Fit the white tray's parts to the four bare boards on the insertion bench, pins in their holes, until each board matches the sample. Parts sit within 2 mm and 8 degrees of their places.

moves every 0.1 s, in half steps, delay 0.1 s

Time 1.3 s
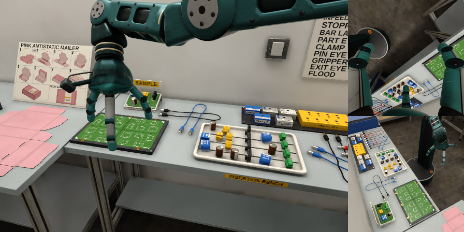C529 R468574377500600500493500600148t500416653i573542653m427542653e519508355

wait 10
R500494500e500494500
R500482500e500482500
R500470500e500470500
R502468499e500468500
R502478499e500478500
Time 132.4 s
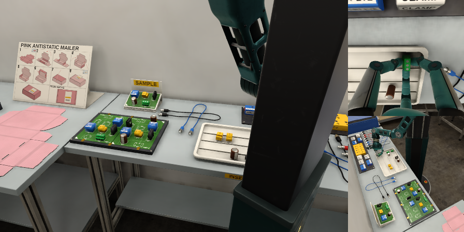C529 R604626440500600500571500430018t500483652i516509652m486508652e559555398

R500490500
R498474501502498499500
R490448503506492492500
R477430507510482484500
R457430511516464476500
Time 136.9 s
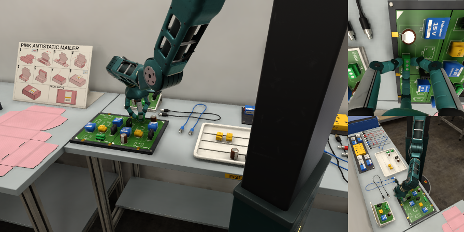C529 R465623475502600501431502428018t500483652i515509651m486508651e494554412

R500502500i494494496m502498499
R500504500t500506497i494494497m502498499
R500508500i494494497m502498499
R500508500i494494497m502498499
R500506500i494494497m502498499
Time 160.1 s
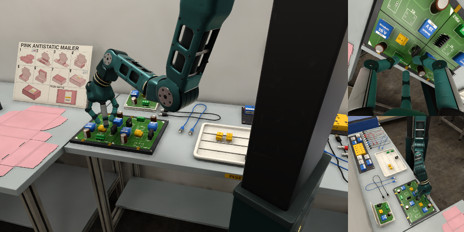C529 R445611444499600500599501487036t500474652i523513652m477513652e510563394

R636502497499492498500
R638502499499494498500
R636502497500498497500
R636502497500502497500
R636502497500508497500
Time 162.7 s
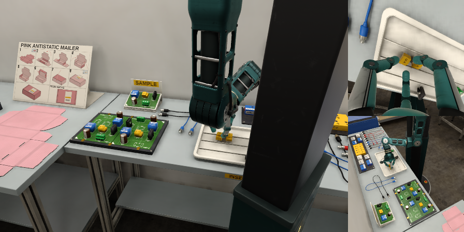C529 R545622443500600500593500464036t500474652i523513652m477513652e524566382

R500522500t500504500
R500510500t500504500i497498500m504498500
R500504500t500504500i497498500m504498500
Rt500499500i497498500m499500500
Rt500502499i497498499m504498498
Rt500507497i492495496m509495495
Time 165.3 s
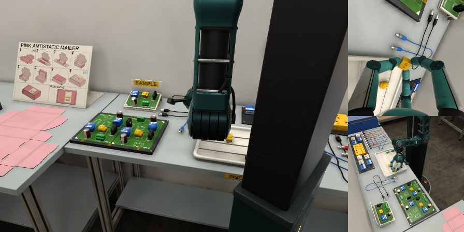C529 R519608450496581558525444579025t500479652i518511651m482510652e522564366

R454502510508422459500i490493495m511492494
R452500509505424459500i490493495m511492494
R451498507505426459500i490493495m511492494
R452496509503426458500i490493495m511492494
R454496510503426458500i490493495m511492494
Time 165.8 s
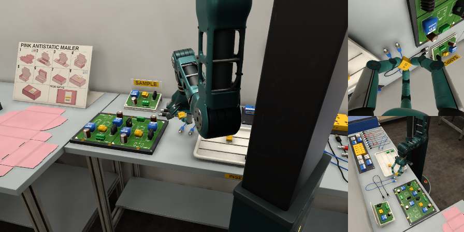C529 R507608452487581557458444571025t500479652i518511651m482510652e525565369

R452498509499426459500i490493495m511492494
R452500509498426460500i490493495m511492494
R452500509493426461500i490492495m511491494
R454500510490426461500m510492495
R452502512488426461500t500510496i496498498m509492495
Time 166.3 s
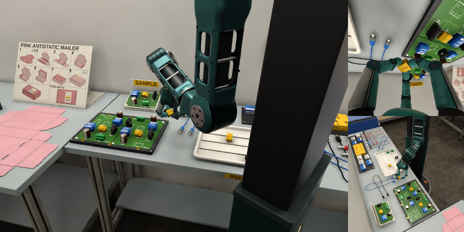C529 R495608454483588545408470525019t500480651i513507649m484509651e524566377

R451504510487424463500m509492495
R452504509484424466500m509492495
R452502509484424469500t500508497i499499499m507493496
R454502510485422470500t500509497i497498499m508492496
R454502510485422473500t500508497i498498499m506492496
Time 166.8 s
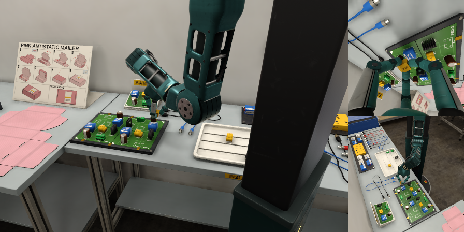C529 R483609456489597523408499461019t500480651i513508649m484509651e517565386

R454502510485422476500t500509496i497497498m508491495
R452502509486422480500i496497498m509490495
R455504509487424485500t500510496i496497498m508490495
R458506509488430486500m508490495
R467518507491444489500i497497499m508490495
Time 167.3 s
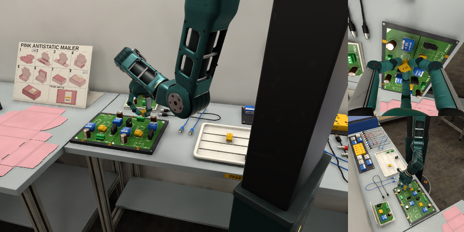C529 R472610458498600506454505411019t500481651i513507649m484509651e510564392

R475534505493462495500i497497499m508490495
R487550500496480498500i497497498m508490494
R494556500497490500500t500509496i499498499m507490496
R500544500t500510495i497497498m508489494
R503526500501500502500t500509496i499498500m507490496
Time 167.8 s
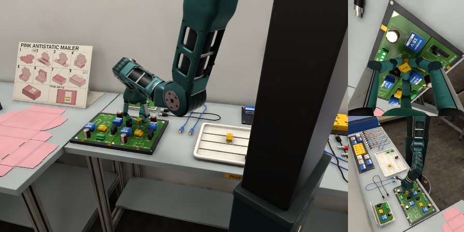C529 R467621459502600501478501402019t500481652i513507649m484509651e508563394

R502512499t500508496i501499500m506491496
Rt500507497i502500501m505492497
Ri502500500m505492496
Ri501499500m505492496
Ri497498498m506492496
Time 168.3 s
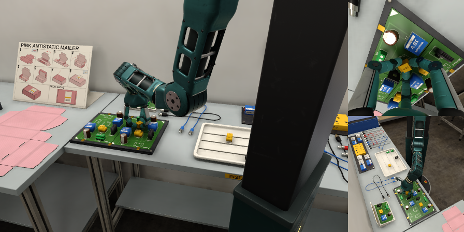C529 R467623459501600501478502403020t500481651i514508650m483510651e509563394

R503502503497500497500t500503499i501500500m504496498
R505504506496500495500i502501501m503495499
R504504505496500495500t500504498i501501500m504494497
R501506502t500504498m504495498
R500506500m504495498
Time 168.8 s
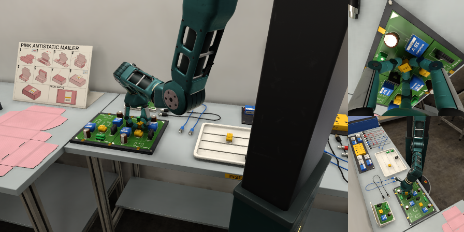C529 R468624459504600499478500403021t500481651i515509650m483510651e507563395

R500506500m503496498
R502506499i499499500m504495498
Rt500506497i498499499m505494497
Ri498499499m506493497
Rt500507497i497498499m507492496
Rt500508497i495497498m508491495
Rt500509496i494497497m509490494
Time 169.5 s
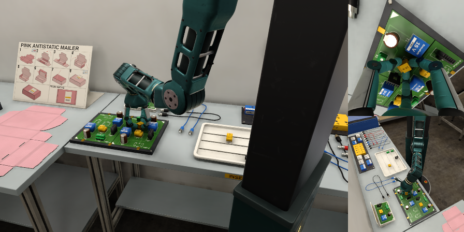C529 R468624459504600499478500403020t500480651i514508649m483510651e507563395

Rm509490495
R500498500m509490495
R500492500m509490495
Rt500508497i498499499m507491496
Rt500506498i500500501m505493497
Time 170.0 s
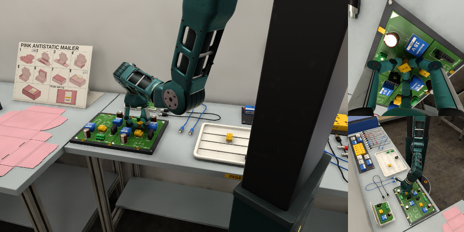C529 R468623459504600499478500403019t500481651i513507649m483510651e508563395

Rm506492497
Rm506492497
Ri499499499m506492497
Rm506492497
Rm506492497
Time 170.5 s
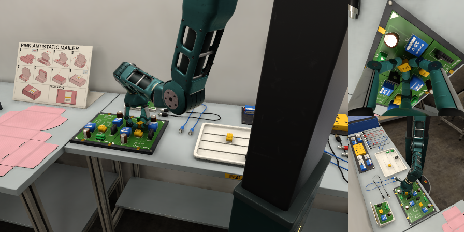C529 R468623459504600499478500403020t500480651i514508650m483510652e507563395

R501500502500492500500m506492496
R503500500500482500500m506492496
R502500499501476502500m506492496
R502500499501476502500m505492496
R502500499501476502500m505492496
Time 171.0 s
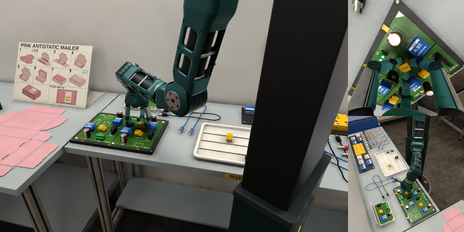C529 R468623459504600500490501401020t500480651i514508650m483510652e509563394

R502500499500476500500m505492496
R503500500500476500500t499507497i499499499m506491496
R503502500501478502500t499508497i498498499m507491496
R503502500501478502500t499507497i499499499m506491496
R503502500500476500500t499508497i498498499m507491496
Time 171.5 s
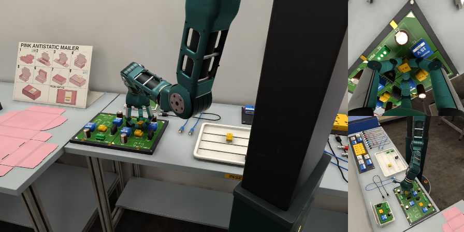C529 R468623459503600501511501401019t500480651i513507649m483510651e512564392

R503502500500476500500t499509496i497498499m509489495
R503502500501478502500t499510496i497497498m509489494
R503504500501486502500t499510496m509489494
R503506500t499510496m509489494
R503508500t499510496m509489494
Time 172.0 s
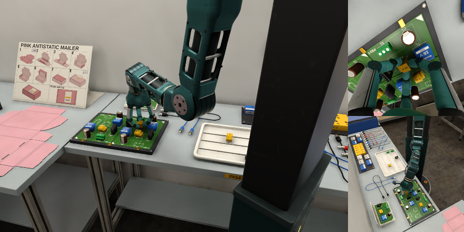C529 R468623459503600503527502404018t500481651i512507648m483510651e514565390

R503512500t499510496i498498499m509489494
Rt499510495i498498499m509489494
Rt499510495m509488494
R503510497i499498500m509488494
Rt499510496m509488494
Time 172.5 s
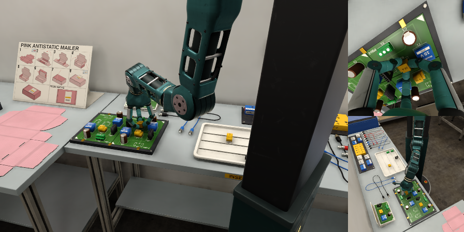C529 R468623460503600503527502404018t500481651i512507648m483510651e514564390

Rt499510496m509488494
Rt499510496m509488494
Rt499510495m509488493
R503504497t499510495i499499499m509488493
R503500497t499510495m509488493
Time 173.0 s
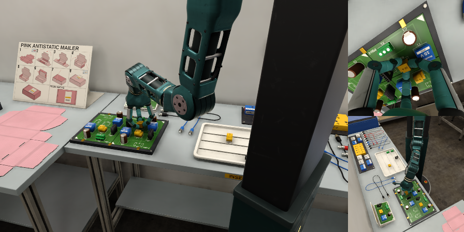C529 R468623460503600503527502404018t500481651i512507648m483510651e514564390

R504500499t499510496i499499500m509488494
R504500499t499509496i499498500m509488494
R503500497500500500500t499509496i499498500m509488494
Rt499510495i499498499m509488494
Rt499510495i499498499m509488494
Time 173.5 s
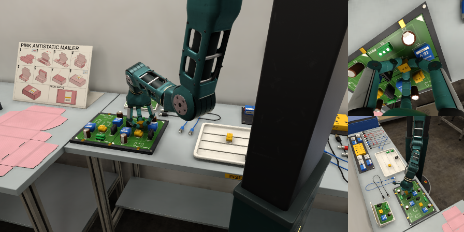C529 R469623459503600503528502404019t500481651i512507649m483510651e514565390

Rt499510495i499498499m509488494
Rt499509496i499498499m509488494
R503500500497496500500t499509496i499498499m509488494
R505500503497494500500t499509496i499498499m509488494
R504500505497496500500t499510496i499498500m509488494
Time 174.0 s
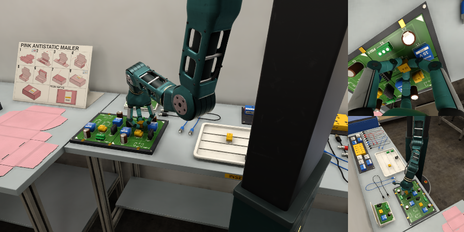C529 R469623459503600501530500405019t500481651i512507648m483510651e514564391

R503504503t499510496i499498500m509488494
R501506502t499510496i499498500m509488494
R502510499t499510495i499498499m509488494
Rt499510495i499498499m509488494
Rt499510495i499498499m509488494
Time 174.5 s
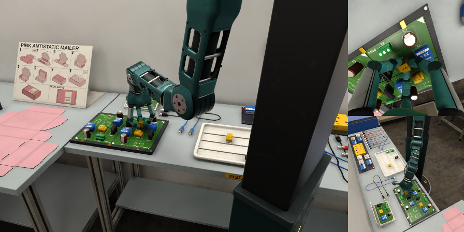C529 R469623460503600501530500405018t500481651i512507648m483510651e513564391

Rt499509496i499498500m509488494
Rt499509496i499498500m509488494
Rt499510496i499498500m509488494
Rt499510496i499498500m509488494
Rt499510496i499498500m509488494
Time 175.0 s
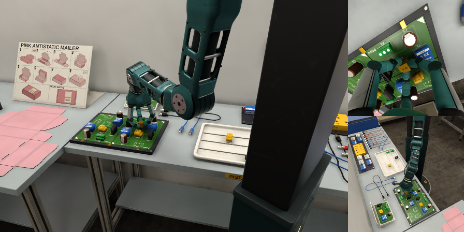C529 R469623460504600501530500405018t500481651i512507648m483510651e513564391

R503502500t499510495i499498500m509488494
R503498500t499510495i499498499m509488494
R503498500t499510495i499498499m509488494
R502498499t499509496i499498499m509488494
Rt499507497i500499500m508490495
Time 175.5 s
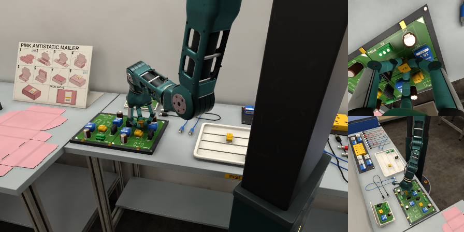C529 R469622460504600501530499405019t500481651i513507649m483510651e514564391

Rt499506497i501499500m506491496
Ri501500501m506492497
Ri501499501m506492497
Ri501499500m506492496
R501502502497498500500i500499500m507491496
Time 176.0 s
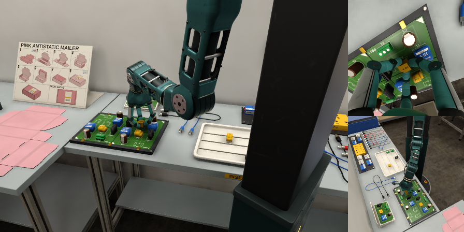C529 R469622460503600501530500405020t500480651i513508649m483510652e514564391

R503504503496498498500t499507498i501499500m506492496
R503506503496498498500t499507497i500499500m507491496
R501508502t499508497i499498499m508490495
R500508500t499509496i498497499m509489495
Rt499510496i498497499m510489494
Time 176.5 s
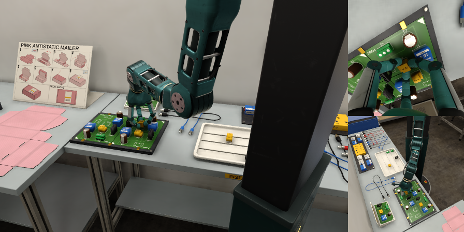C529 R469623460504600498531497405019t500480651i512507648m483510651e513564392

Rt499510496i498497499m510489494
Rt499510496i498497499m509489494
Rt499510496i498498499m510489494
Rt499510495i499498499m510489493
Rt499510495i499498499m510488493
R503500500t499510495i499498499m510488493
R503496500t499509496i499498500m509489494
R503494500t499509496i499498500m509489494
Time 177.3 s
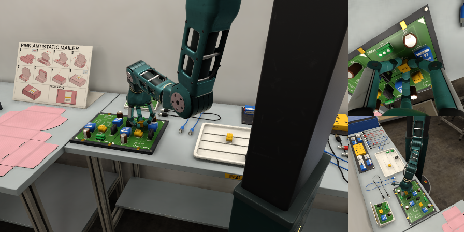C529 R469623460505600498532497405019t500481651i512507648m483510651e513564392

Rt499507497i501499500m507490495
Rt499506498i501499501m506492497
Rt499506497i501499500m506492496
Rt499507497i501499500m506492496
Rt499507497i501499500m506492496
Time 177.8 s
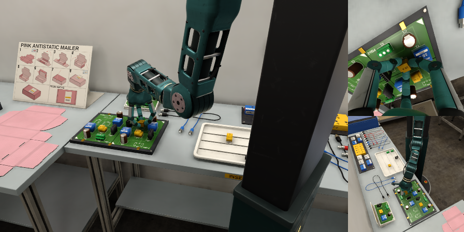C529 R470622460504600498532497405020t500480651i513508649m483510652e513564392

R499502498t499507497i501499500m506492496
R499504498500502503500t499507497i500498500m506492496
R499506498500504506500t499507497i500498500m506492496
R500506497t499507497i501499500m506492496
R500506497t499508497i500498500m507491496
R500508497i499497499m509490495
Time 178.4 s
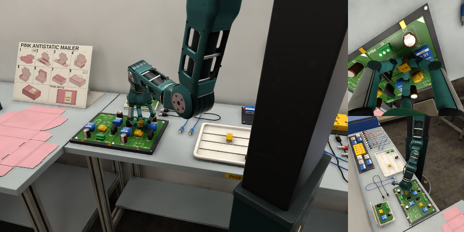C529 R469623460502600498530498405019t500480651i513507649m483510652e513564392

R502512499t499510496i497497499m510489494
Rt499510496i498497499m510489494
Rt499510496i499497499m510489494
Rt499510495i499498499m510489493
Rt499510495i499498499m510488493
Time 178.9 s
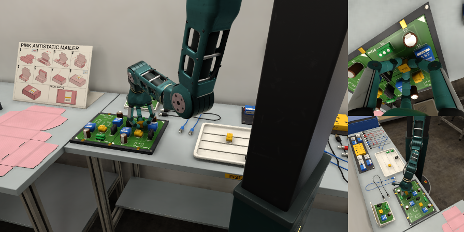C529 R469623460502600498530498405018t500481652i512507648m483510652e513564392

R503508497t499510495i500498499m510488493
Rt499509496i500498500m510488494
R500500500500500500500t499509496i500498500m510488494
Rt499509496i500498501m510488494
Rt499510496i500498500m510488494
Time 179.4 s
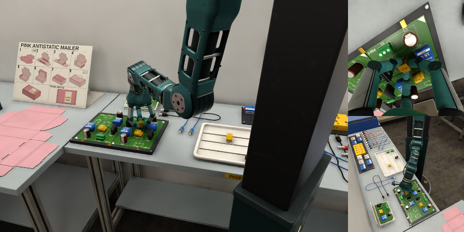C529 R469623460503600498530497405019t500481651i512507648m483510651e513564392

Rt499509496i499497499m510488493
R500500500t499509496i499497499m510488493
Rt499510495i499498499m510488493
Rt499510496i500498500m510488494
Rt499509496i499498500m509488494
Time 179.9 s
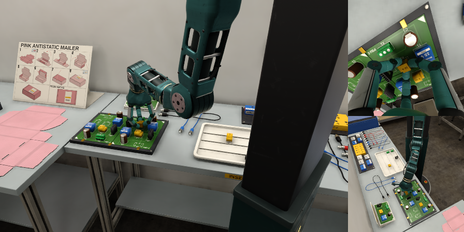C529 R469623460502600498530498405019t500481651i512507649m483510651e513564392

Rt499508496i499498499m509491494
Rt500504498i500499499m504495497
Rt500500499i500500499m501500500
Rt500499500i501501500m499500500
Rt500499500i502501500m499501500
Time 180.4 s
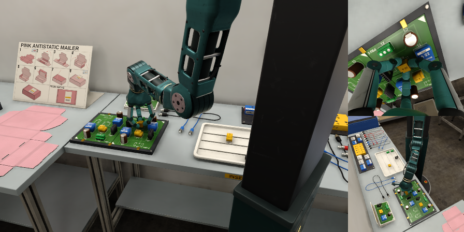C529 R468623460502600498530498405020t500480651i513507648m483510652e513564392

Rt500498500i503502501m498501500
Rt500497500i504502501m498501500
Ri504503501m498501500
Ri505503501
hold
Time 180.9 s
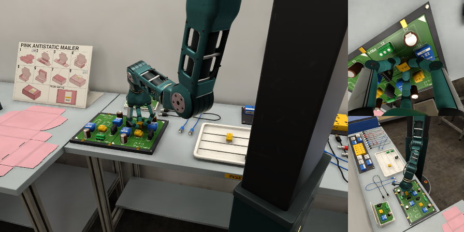C529 R468623460502600498530498405027t500476651i515509648m479512652e513564392

Ri505503502
hold
Ri505503503
hold
Ri506503503
hold
R504496499
R506490498
R506476498500502500500i505503502
R503458497500506500500t500498501i508505504m499501501
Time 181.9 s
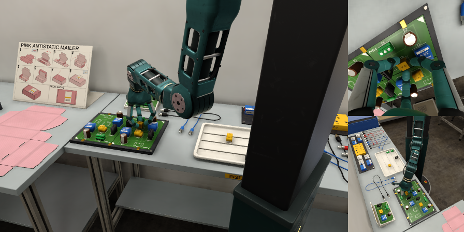C529 R469621460502600498530498405029t500476651i518510650m479512652e513564392

R500458500501518502500t500499501i504502503
R498476501504536505500i501501502
R497492503505556506500i498499500
R496498501506572508500
R496500501508580512500
